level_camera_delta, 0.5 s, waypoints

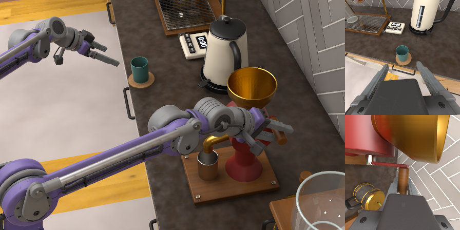R 236 932 853, 75 59 31, 58 -80 12, 24. L -247 1048 1325, 61 71 37, 52 0 -86, 80. Camera 1204, -3 71 71, 100 4 0

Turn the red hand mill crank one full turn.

R460490492500500501497 L499499499500500500500
